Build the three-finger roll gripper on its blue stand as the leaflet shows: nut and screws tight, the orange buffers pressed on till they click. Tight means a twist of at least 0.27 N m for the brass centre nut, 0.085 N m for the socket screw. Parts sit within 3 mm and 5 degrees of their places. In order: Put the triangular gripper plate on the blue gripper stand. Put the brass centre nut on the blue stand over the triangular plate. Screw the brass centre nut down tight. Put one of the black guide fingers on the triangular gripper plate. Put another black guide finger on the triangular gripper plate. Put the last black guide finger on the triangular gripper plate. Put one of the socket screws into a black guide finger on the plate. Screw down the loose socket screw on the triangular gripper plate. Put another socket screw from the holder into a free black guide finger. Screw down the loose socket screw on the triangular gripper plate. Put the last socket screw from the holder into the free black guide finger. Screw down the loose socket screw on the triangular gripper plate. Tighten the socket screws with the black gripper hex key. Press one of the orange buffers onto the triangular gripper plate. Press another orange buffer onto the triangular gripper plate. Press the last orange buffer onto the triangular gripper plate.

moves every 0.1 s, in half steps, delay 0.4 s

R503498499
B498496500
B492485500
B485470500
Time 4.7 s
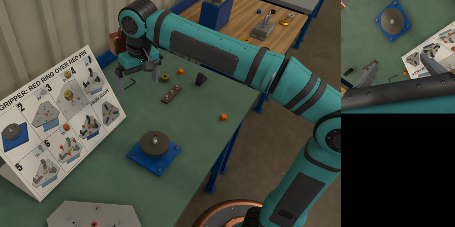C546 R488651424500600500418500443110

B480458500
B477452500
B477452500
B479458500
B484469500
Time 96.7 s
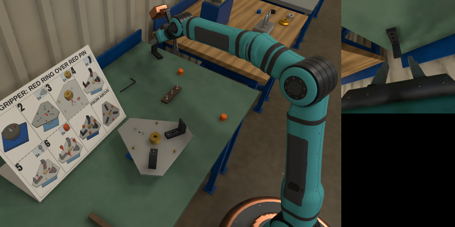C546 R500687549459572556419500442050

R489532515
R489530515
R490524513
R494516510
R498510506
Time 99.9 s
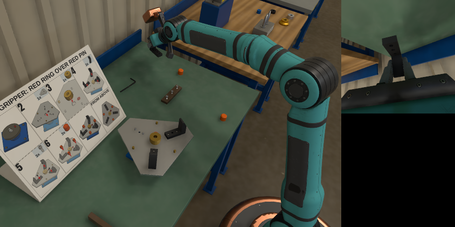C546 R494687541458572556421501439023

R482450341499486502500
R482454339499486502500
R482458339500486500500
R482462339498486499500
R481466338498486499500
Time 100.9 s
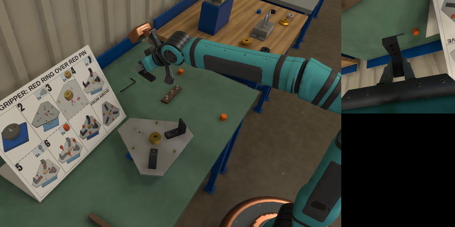C546 R485667469447571546435501424023

R483530348497486501500
R486544373
R489552402497492501500
R493554443
R498552473
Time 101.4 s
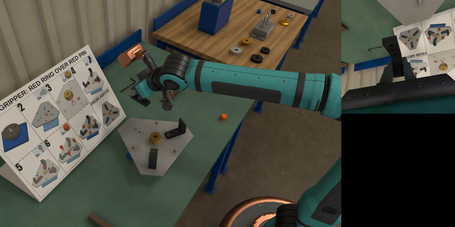C546 R481667433443571541443501418023

R501534492
hold
hold
hold
hold
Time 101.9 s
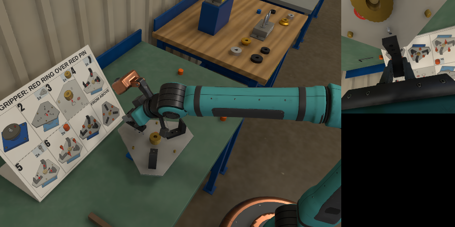C546 R479678417441571538446500416023

hold
hold
hold
R504496502
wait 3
R503498499
R503498497
R505500498500498500500
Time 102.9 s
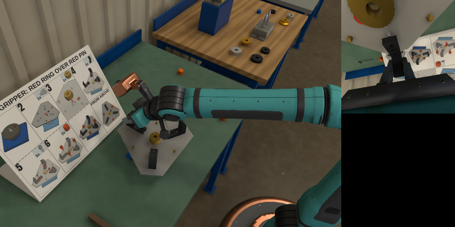C546 R479679417441571538446500416023

R505504498
R504506500
R503508499
R503508499
R503510499
R503510499
R502510501
R502508501
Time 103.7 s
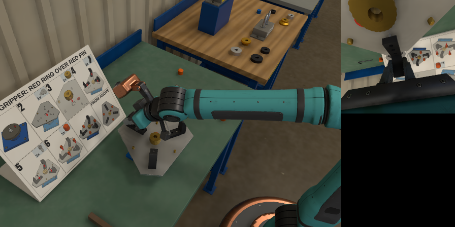C546 R479681417441571537447500415023

hold
R503496499
hold
hold
hold
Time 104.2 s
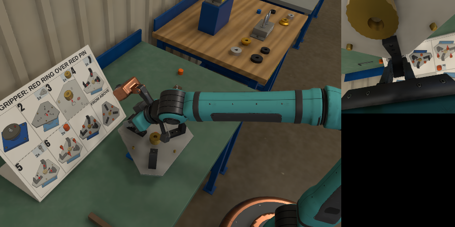C546 R479683417441572537447500415023

hold
hold
R502498501500500500517
hold
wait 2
R503496499
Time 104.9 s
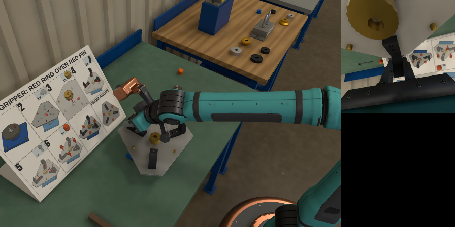C546 R479683417441572537447500415023

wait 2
R515472491
R529444488501500498486
R548410505497502492500
R559394535492506482500
R567406578485510468500
R575432611478512458500
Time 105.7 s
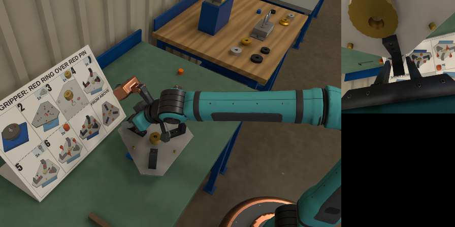C546 R480681417441572537447500415040

R578470634472512452500
R579504643469512450500
R575538644466512451500
R571564638465512455500
R563586626466510462500
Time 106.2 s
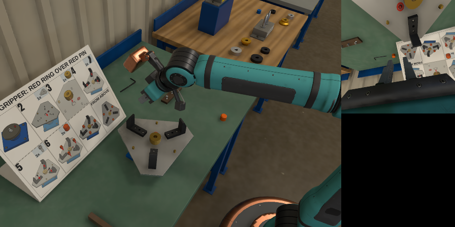C546 R492664427455583534443503418026

R557602613468510467500
R546606586475508477500
R533602561483506484500
R521586533490502492500
R510570513
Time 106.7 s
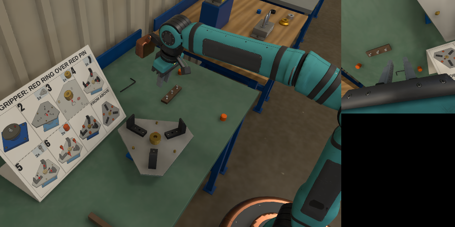C546 R508674459490599510438502422026

R505542504
hold
hold
hold
R503506499
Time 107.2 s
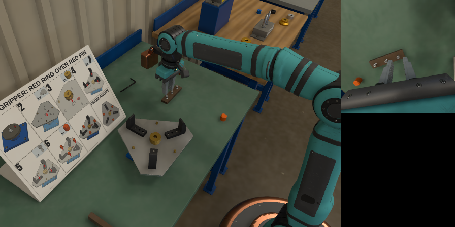C546 R513694469500600500435500424026

R500514500
R500520500501500498500
R500520500
R503518499
R503514499
R503508499
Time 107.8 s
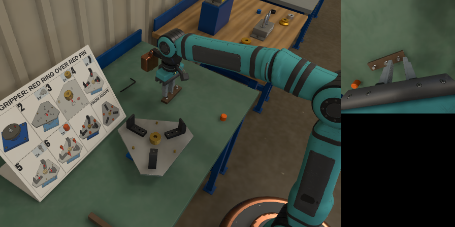C546 R513697470500600500435500424026

hold
hold
R503496499500500500474
hold
hold
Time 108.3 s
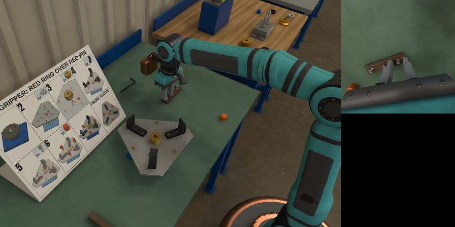C546 R513701470501600500435501424026

hold
hold
R503488499
R503476499
R503460499
R503454499
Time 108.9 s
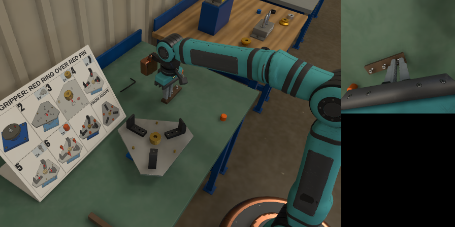C546 R513701470501600500435501424008

R502464501
hold
hold
hold
hold
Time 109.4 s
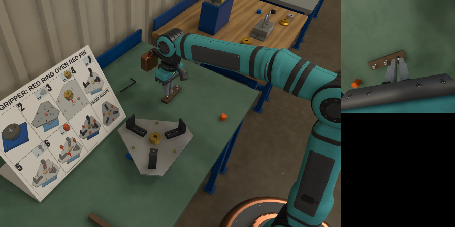C546 R513696470501600500435501424008

R494480478501472503500
R485462457501442503500
R479440437502410501500
R473430428500392500500
R472424426500382500500
R471422425498378499500
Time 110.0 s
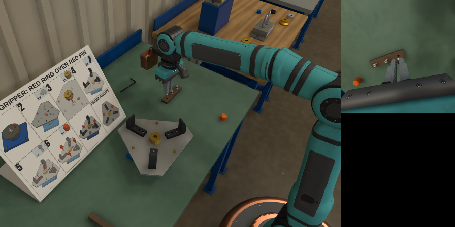C546 R513693469501600500438501421008

R472424426498378499500
R472426426498378499500
R472432426498378499500
R472436426500378500500
R474442426500378500500
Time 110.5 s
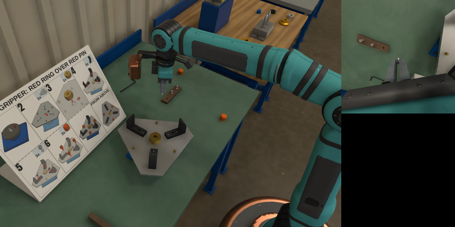C546 R507679454500600502513502401008

R472448426500378500500
R474458426498378499500
R472468426498378499500
R472484426498378499500
R473500424500378500500
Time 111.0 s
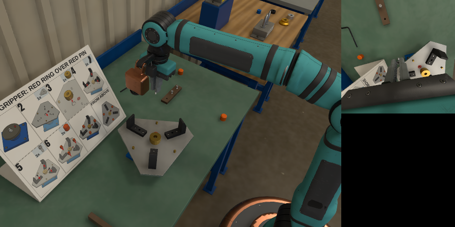C546 R501666440499600501583501444008

R472530426501380498500
R473558428501388498500
R479578441500414500500
R486582460500444500500
R496572479499472502500
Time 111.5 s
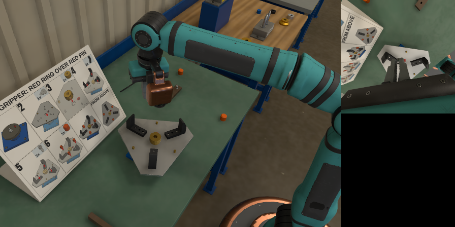C546 R494659422499600500591501541008

R499558491500488500500
R503534499
hold
R504502500
R503498499
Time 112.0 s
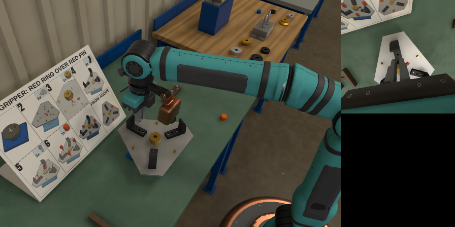C546 R489675411500600500552500586008

hold
hold
R503502499
R503506499498498499500
R503510499
R503510499
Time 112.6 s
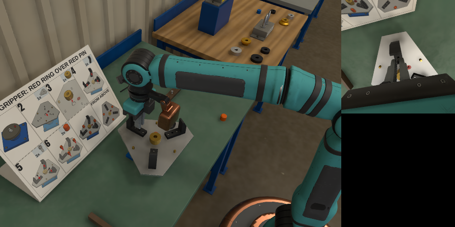C546 R489680411500600500550500586008

R503510499
R503510499
R503510499
R503510499
R503510499
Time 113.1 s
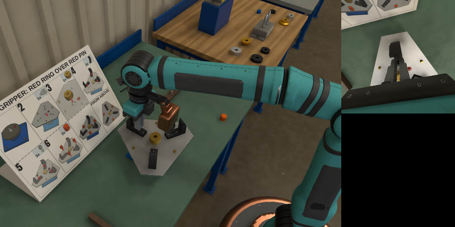C546 R489682410500600500550500587008

R503510499
hold
R503496499500500500500
hold
hold
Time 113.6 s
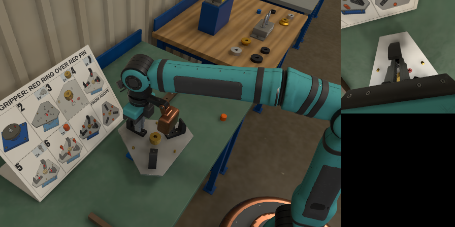C546 R489685411501600500550499587008

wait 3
R501498498499546502500
R501498498499594502500
R501498498499628502500
R501498498499636502500
R501498498499636502500
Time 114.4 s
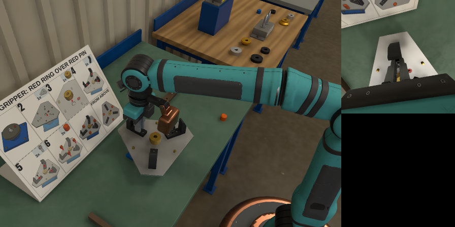C546 R489685411501600500550500586008

R501498498499638502500
R501498498499638502500
R501498498499638502500
R503498499499638502500
R503498499499638502500
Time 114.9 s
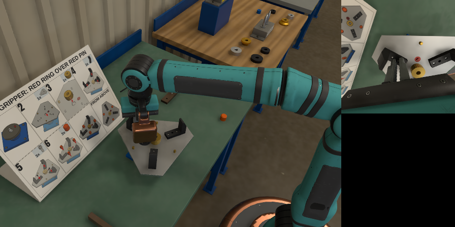C546 R489685411500600500599500510008

R503498499500638500500
R503498499500636500500
R503498497500636500500
R503498497500636500500
R503498497500638500500
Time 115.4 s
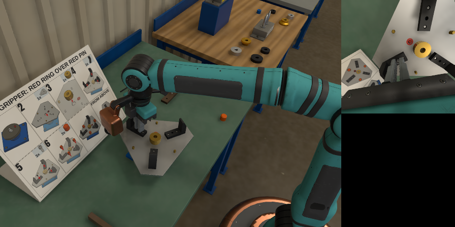C546 R489685411500600500558500419008

R503498497500638500500
R503498497500638500500
R503498497500636500500
R503498497500636500500
R503498497498636499500
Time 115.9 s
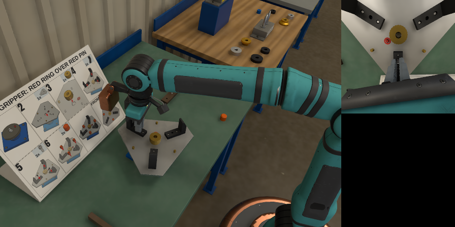C546 R489685411500600500459500409008

R502498496498636499500
R502498496498636499500
R502498496498636499500
R502498496498638499500
R502498496498638499500
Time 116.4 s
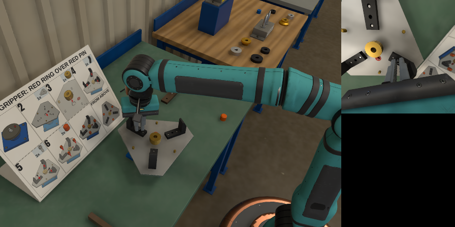C546 R489685411499600500401499490008

R502498496498636499500
R502498496498636499500
R502498496497628501500
R502498496497590501500
R502498496497546501500
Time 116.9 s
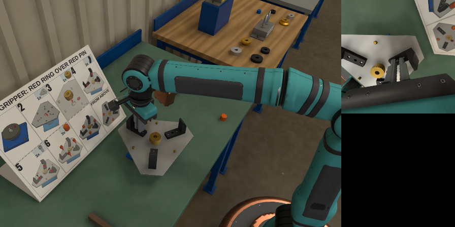C546 R489685411500600501441499581008

hold
hold
hold
R503498499500500500500
hold
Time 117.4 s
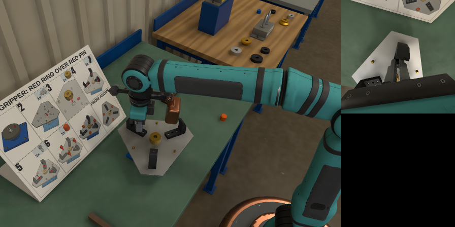C546 R489685411500600500507500600008

hold
hold
R503498499500500500500
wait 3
R503498499500500500514
R503498499500500500511
hold
R503496499499474502500
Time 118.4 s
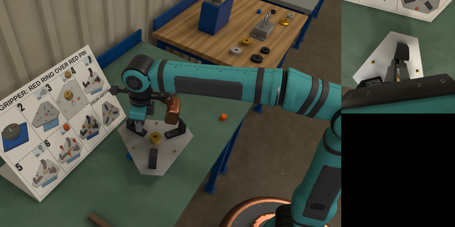C546 R489685411500600500510500600008

R503496499499436502500
R503496499499402502500
R501498498500380500500
R501498498500370500500
R503498499500366500500
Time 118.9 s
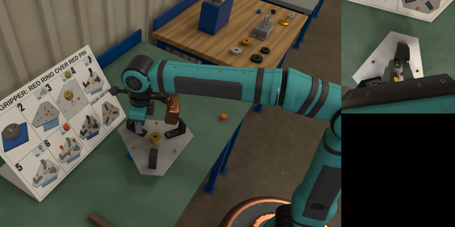C546 R489685411500600500506500600019

R503496499500364500500
R504496500502364501500
R503496499501362503500
R503498499501362503500
R502498501499364502500
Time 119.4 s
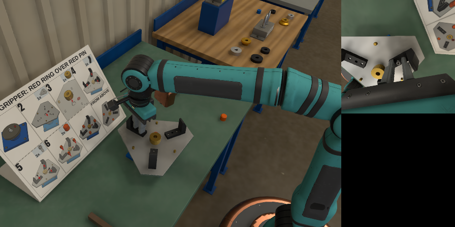C546 R489685410500600499428500569019

R502498501500364500500
R502496501500364500500
R503496499502362501500
R504496500499364502500
R504498500499364502500
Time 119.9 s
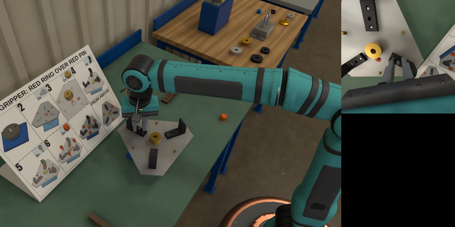C546 R489685410500600500404500472019

R504498500499364502500
R503498499500364500500
R503496499500362500500
R502496501500362500500
R502498501499364502500
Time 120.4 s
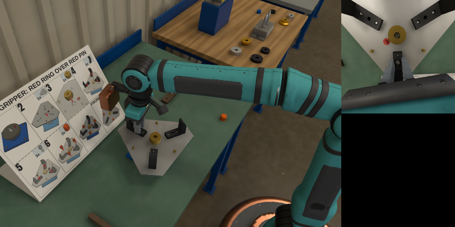C546 R489685411500600500476500403019

R503498499499364502500
R503498499500364500500
R503496499500364500500
R502496501500364500500
R502496501500364500500
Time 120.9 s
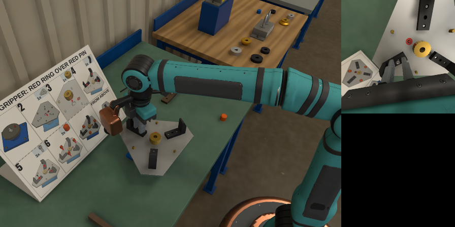C546 R489685411500600500572500430019

R503498499500362500500
R503498499500362500500
R503498499500376500500
R502498501502420501500
R503496499502462501500
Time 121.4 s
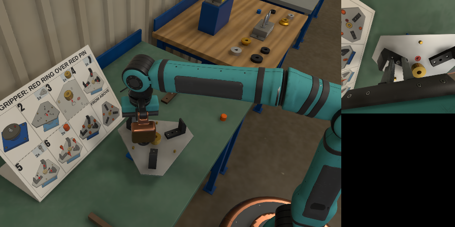C546 R489685411499600500596501526019

R503496499
R503496499500498500481
hold
hold
hold
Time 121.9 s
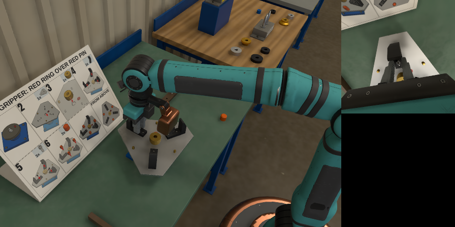C546 R489685411500600500550501586019

R503498499500514500500
R503498499500556500500
R503498499500600500500
R503498499500626500500
R503498499500634500500
